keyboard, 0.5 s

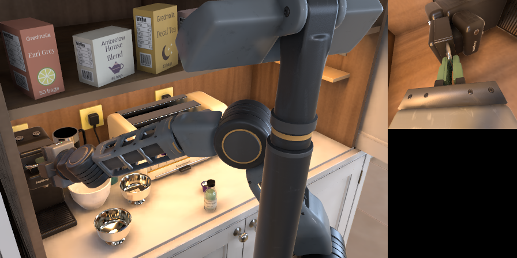R -356 494 735, -75 33 57, 20 94 -29, 8. Camera 732, 0 48 88, 100 0 0

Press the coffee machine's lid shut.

> a4 f41 w3 k3 l2 x3
